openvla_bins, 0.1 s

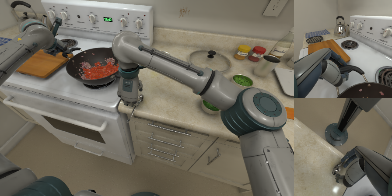R -34 -8 538, 18 13 98, -25 96 -8, 36, tips 15 20 122, 21 77 123, 4 64 123, -12 75 120, -27 77 107. L -405 -239 670, 29 16 94, 87 37 -33, 19, tips 14 -31 121, 23 -65 123, 6 -65 123, -8 -28 65, -17 -31 57. Camera 445, 0 -66 -75

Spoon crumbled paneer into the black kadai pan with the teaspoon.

129 126 124 132 122 122 98 128 128 128 128 128 128 128 128 128 128 128 128 128 128 128 128 128 128 128 128 128 12 128 128 128 128 128 128 128 128 128 128 128 128 128 128 128
